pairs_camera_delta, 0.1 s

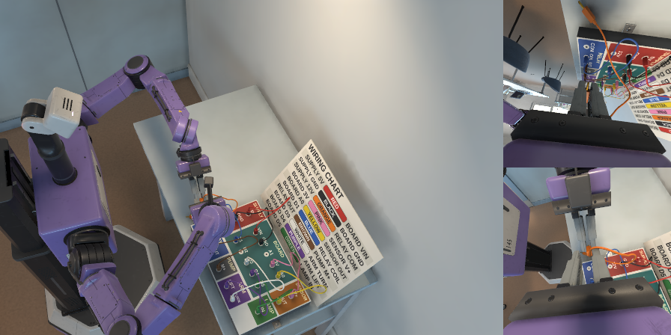R -143 102 1395, -26 -16 95, 94 -28 21, 22. L -157 90 1454, 18 95 25, 94 -24 24, 10. Base. Camera 1454, 6 -53 -84

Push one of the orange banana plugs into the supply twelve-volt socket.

R: position x=-2 y=-5 z=-1 rotation rx=+1.4 ry=-0.6 rz=+2.3 | L: position x=+0 y=+5 z=+2 rotation rx=+0.3 ry=+1.0 rz=+0.2 grip=-10 | base forward=+0 left=+0 turn_left=+0.0
